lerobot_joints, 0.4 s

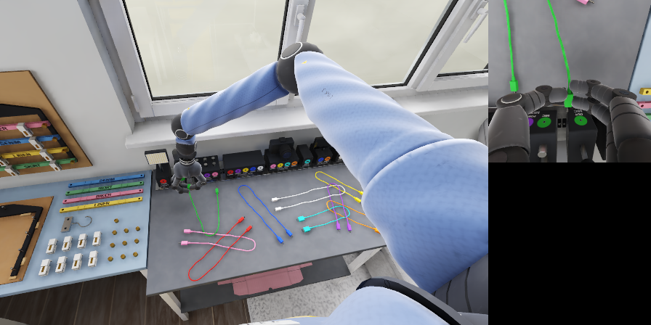R joints 84 11 -123 78 -48 5 75, 789 75 72, -3 11 -99, 10 99 10, 4, tips 0 -15 158, 15 8 160, -15 14 160. Torso joints 892. Base. Head -16 49. Camera 133 41 961, 63 -21 -75, -28 -96 4
{"j1.pos": 83.9, "j2.pos": 11.3, "j3.pos": -123.1, "j4.pos": 77.9, "j5.pos": -48.2, "j6.pos": 5.4, "j7.pos": 74.7, "grip.pos": 2, "thumb_x.pos": 0.0, "thumb_y.pos": -14.9, "thumb_z.pos": 157.6, "index_x.pos": 15.2, "index_y.pos": 8.4, "index_z.pos": 160.1, "middle_x.pos": -15.2, "middle_y.pos": 13.8, "middle_z.pos": 159.9, "t1.pos": 892.3, "forward.pos": 0.0, "left.pos": 0.0, "turn_left.pos": 0.0, "pan.pos": -16.3, "tilt.pos": 48.8}

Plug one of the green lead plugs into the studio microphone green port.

{"j1.pos": 82.2, "j2.pos": 8.7, "j3.pos": -122.4, "j4.pos": 72.7, "j5.pos": -47.4, "j6.pos": 7.9, "j7.pos": 72.9, "grip.pos": 0, "thumb_x.pos": 0.0, "thumb_y.pos": -1.0, "thumb_z.pos": 149.7, "index_x.pos": 15.2, "index_y.pos": -4.6, "index_z.pos": 153.3, "middle_x.pos": -15.2, "middle_y.pos": 0.9, "middle_z.pos": 153.3, "t1.pos": 893.6, "forward.pos": 0.0, "left.pos": 0.0, "turn_left.pos": 0.0, "pan.pos": -16.3, "tilt.pos": 48.8}
